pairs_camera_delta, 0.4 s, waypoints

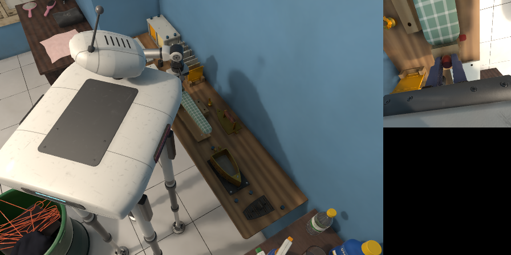R -73 -232 1528, 0 58 82, -86 41 -29, 19. Base. Camera 1272, 0 -59 -81

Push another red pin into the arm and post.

position x=+0 y=+2 z=+3 rotation rx=-0.1 ry=+0.0 rz=+0.0 grip=+25 | base forward=+0 left=+0 turn_left=+0.0
